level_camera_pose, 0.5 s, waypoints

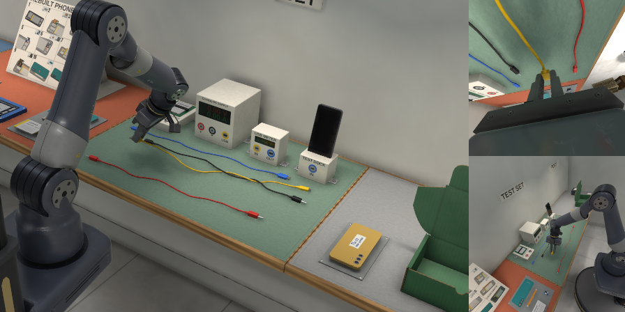R -217 835 1492, -44 87 24, -46 1 -89, 16. Base. Camera 910, 4 51 86, 100 -7 0
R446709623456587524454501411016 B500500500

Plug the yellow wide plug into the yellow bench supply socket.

R454703627467586538425501433000
